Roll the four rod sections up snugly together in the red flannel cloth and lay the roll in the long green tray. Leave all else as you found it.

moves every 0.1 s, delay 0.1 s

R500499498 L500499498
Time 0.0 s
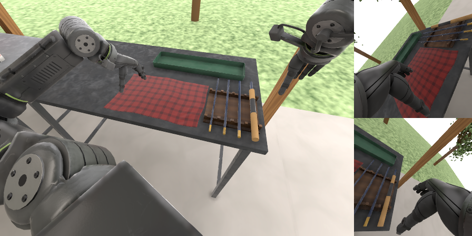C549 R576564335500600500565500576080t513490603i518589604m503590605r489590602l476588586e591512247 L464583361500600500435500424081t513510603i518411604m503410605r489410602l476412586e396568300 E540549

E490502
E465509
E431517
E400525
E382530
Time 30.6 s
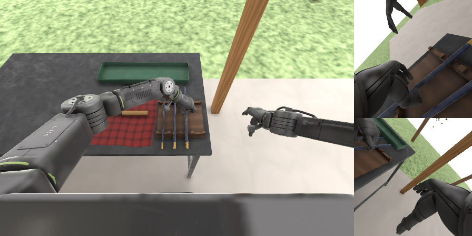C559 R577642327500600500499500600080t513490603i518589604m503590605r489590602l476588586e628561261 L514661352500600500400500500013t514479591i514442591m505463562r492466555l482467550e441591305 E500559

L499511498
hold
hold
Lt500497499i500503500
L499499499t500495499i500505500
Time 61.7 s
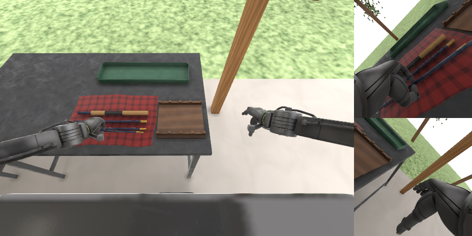C559 R577642328500600500499500600080t513490603i518589604m503590605r489590602l476588586e628561262 L421655324500600501506501400000t514471590i516455592m506463555r491465549l482466545e377571254 E500559

hold
L500502499
hold
hold
hold
L501506499
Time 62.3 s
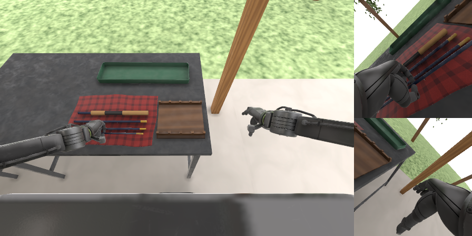C559 R577642328500600500499500600080t513490603i518589604m503590605r489590602l476588586e628561262 L421659324500600501508501400000t514471590i516455592m506463555r491465549l482466545e378573255 E500559

L501514499
L501519499
L500519499
L500516499
L500514499499500501500e504507507
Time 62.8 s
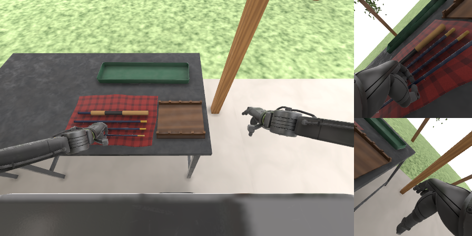C559 R577642328500600500499500600080t513490603i518589604m503590605r489590602l476588586e628561262 L421665324500600500507500400000t514471590i516455592m506463555r491465549l482466545e379576256 E500559

L501511499
L501509499t501497499i500503498r500499499l500500499
L500505499t500499500i500501500r500500499l500500499
Lt500501500i500499500r500501500l500500501
Lt500501500i500499500r500500501l500500501
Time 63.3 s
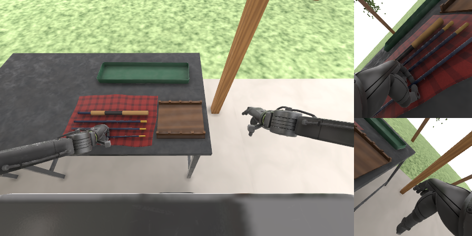C559 R577642328500600500499500600080t513490603i518589604m503590605r489590602l476588586e628561262 L421669323500600499507499400000t514471590i516455592m506463555r491465548l482466544e380579258 E500559

Lt500502500i500498500
Lt500503500i500498500
Lt500506500i500493499m500500501r500500501
Lt500504500i499493499m500501504r500500502l501501502
Lt500501500m500500505l501501503
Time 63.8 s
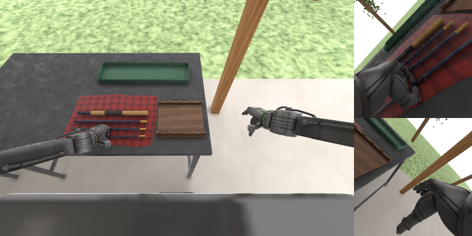C559 R577642328500600500499500600080t513490603i518589604m503590605r489590602l476588586e628561262 L421669324500600499507499400007t514476590i516450592m506463555r491465550l481466545e380579258 E500559

Lm500500505l501501503
Lm500500504r500500502l500500503
hold
hold
R491501497t500505501i500495501m500494500r500494500l500496502 L500492499r500500502
R481504496t500511501i500489501m500489500r500489500l500492504 L501483499
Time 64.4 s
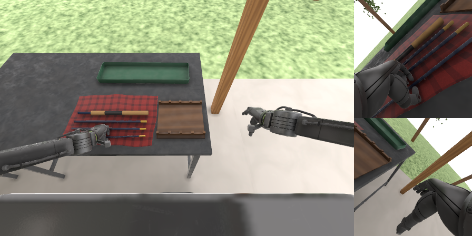C559 R577642328500600500499500600080t513490603i518589604m503590605r489590602l476588586e628561262 L421669324500600499507500400008t514476590i515446592m506464562r491465553l482467549e380579258 E500559

R468506494t500511501i500487501m500488500r500488500l500492504 L503472499
R460508493t500512500i500488500m500488500r500488500l500494503 L508465499r500501501
R454509491t500512500i500489500m500488500r500488500l501493503 L521462498500501500500
R452510490t500512500i500489500m500488500r500488500l501491502e478517537 L535465497500502499500
R453509491t500506500i500498500m500498500r500494500l500491501 L549474497500503500500
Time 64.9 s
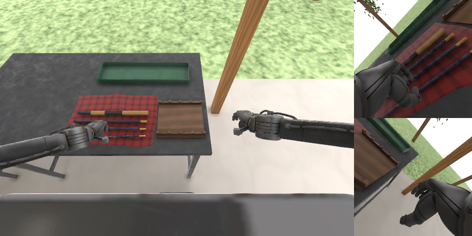C559 R564645325500600500499500600054t513505605i518572606m503573605r490573602l476578591e624566271 L424658323499600500507500400008t514476590i515446592m506464562r492466555l482467550e378574256 E500559

R457509491t501517498i500492499m500496499r500496500l500492500 L557485496500503500500
R461508492500501500500t500502500i500498500m500497500l500499500 L562493496500504500500
R466507493t500508499i500493499m500495499l500498500 L562497496500504500500e524531531
R470505494t499495500i500501500m500498500 L562498496e528531533
R475505495t500496500 L560499496500503500500
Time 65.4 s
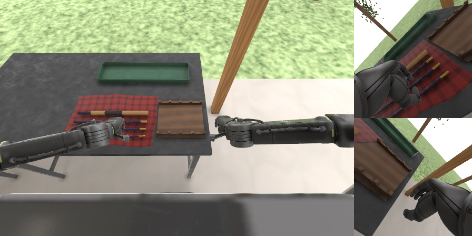C559 R546649322500600500500500600033t513518604i518563605m503565605r490565602l477569592e614574284 L447651322500600500503500400008t514476590i515446592m506464562r492466555l482467550e384582265 E500559

R480504495 L553499496
R485503496 L544499496
R491502497 L527499497
L513499498
hold
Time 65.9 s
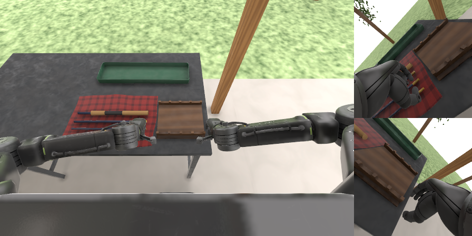C559 R537651320500600500500500600037t513514604i518564605m503564605r490565602l477567592e607579289 L468651321499600500500500400008t514476590i515446592m506464562r492466555l482467550e396594275 E500559

R499499499
hold
hold
Lt501502504i499497505m499500504r500500501
Lt501511511i499486512m499498517r500502510l501502505
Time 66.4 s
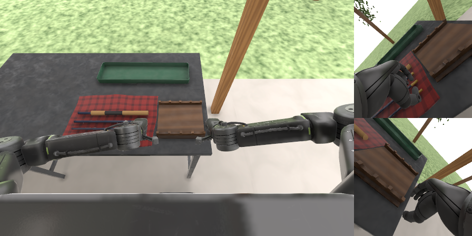C559 R537651321500600500500500600037t513514604i518564605m503564605r490565602l477567592e607579290 L469651321500600500500500400008t514476590i515446592m506464562r492466555l482467550e397594276 E500559

Lt501521514i500473513m498480536r498490535l501500522
Lt499529509i502471507m498453538r496467545l498480539
Lt499525502i504482501m499455525r497445535l493451533
Lt498515499i504491498m500466508r499458515l493449515
Li502497499m500484500r502478501l496464497
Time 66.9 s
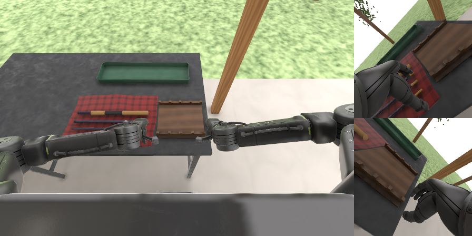C559 R537651321500600500500500600037t513514604i518564605m503564605r490565602l477567592e607579290 L469651321500600500500500400076t514507604i516414605m503421606r488428604l478437592e397594276 E500559

Lr501489498l500486495
hold
B500504500
Ll500499499 B499513500
Ll500498499 B499524500
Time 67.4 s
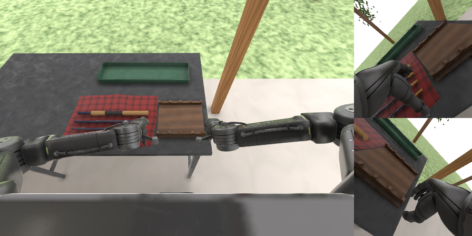C559 R536651321500600500500500600037t513514604i518564605m503564605r490565602l477567592e607579290 L469651321499600500500500400081t513510603i518411604m503411605r489411602l477414587e396594276 E500559

Ll500499500 B499534500
Ll500499500 B498544501
B498552501
B498559501
B498563500
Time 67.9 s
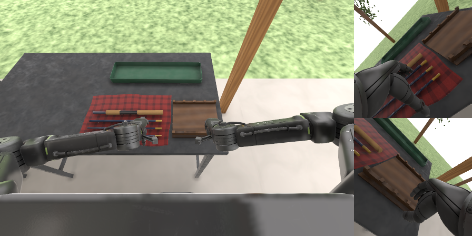C559 R536651321500600500500500600037t513514604i518564605m503564605r490565602l477567592e609579290 L469651321499600500500500400081t513510603i518411604m503411605r489410602l476412586e399594276 E500559

B497566501
B497567501
B497567501
B497564500
B498559501
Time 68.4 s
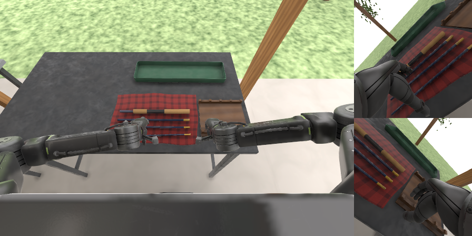C559 R537651321500600500500500600037t513514604i518564605m503564605r490565602l477567592e611579290 L469651321500600500500500400081t513510603i518411604m503411605r489410602l476412586e401594276 E500559

B498552501
B498545501
B498536500
B499525500
B500514500
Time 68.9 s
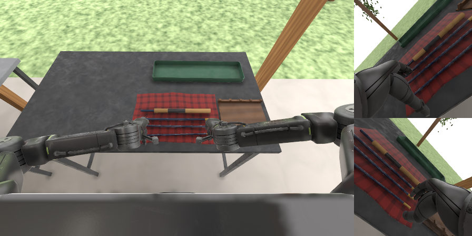C559 R537651321501600500500500600037t513514604i518564605m503564605r490565602l477567592e610579290 L470651321500600500500500400081t513510603i518411604m503411605r489410602l476412586e400594276 E500559

hold
hold
hold
hold
hold
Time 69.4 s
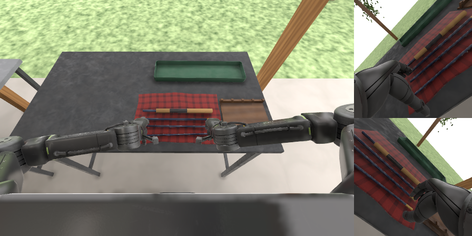C559 R536651321500600500500500600037t513514604i518564605m503564605r490565602l477567592e606579289 L469651321499600500500500400081t513510603i518411604m503411605r489410602l476412586e396594276 E500559

hold
hold
hold
hold
R501502494499500500500 L501502494499500500500t500496501i500509501m500505500r500505500l500504502
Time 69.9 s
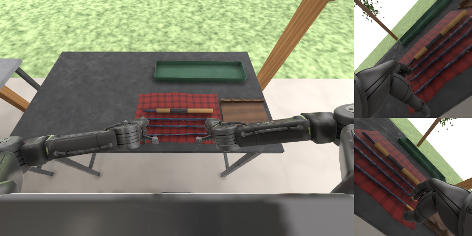C559 R537651321500600500500500600037t513514604i518564605m503564605r490565602l477567592e607579290 L469651321500600500500500400081t513510603i518411604m503411605r489410602l476412586e397594276 E500559

R501505489498500500500 L501505489498500500500t500490501i500515501m500511500r500510500l500508504
R502509483497500500500 L502509483497500500500t500488501i500515501m500512500r500512500l500510505
R503512481497500500500 L503512481497500500500t500487500i500513500m500512500r500511500l500511503
R503514481496500500500 L503514481497500500500t500489500i500511500m500512500r500512500l500512501
R503516484496500500500 L502516484497500500500t500488500i500505500m500512500r500512500l500506500
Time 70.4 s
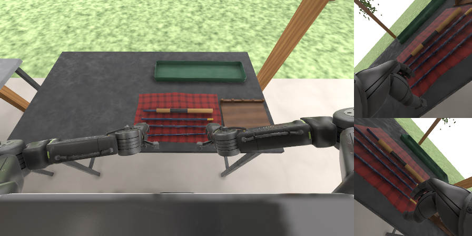C559 R537654315500600496500504600037t513514604i518564605m503564605r490565602l477567592e608581288 L470654316500600496500496400056t513496605i517430605m503425605r489424602l477426592e397596274 E500559

R502517488496500500500 L502517487496500500500t500495500i500504500m500505500r500505500l500504500
R501517491497500500500 L501517491t500496500m500504500r500505500
R500515494 L501515494497500500500t499500500i500501500m500501500r500502500l500502500
R500514497498500500500e497503502 L500514497498500500500t500495500i500503500m500503500
R500512499498500500500 L500511499498500499500t500501500i500501500m500501500
